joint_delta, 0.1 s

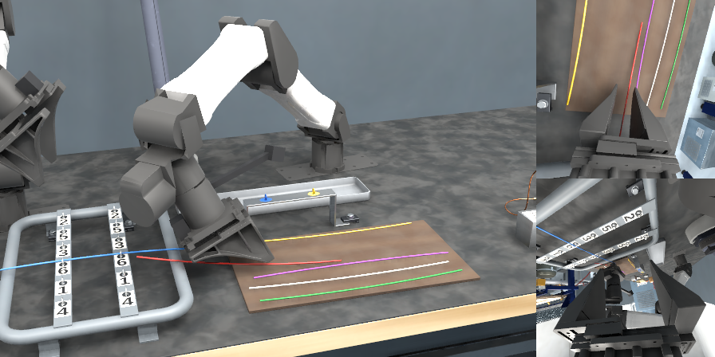R joints -6 -35 126 82 51 -73, 198 -241 993, 16 61 -78, -94 34 7, 75. L joints 53 54 55 84 115 -41, 382 38 882, 20 42 -89, 98 -15 16, 27. Camera 1214 -282 1377, -86 34 -39, 37 93 -2

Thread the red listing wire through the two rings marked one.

L496482519484486491499
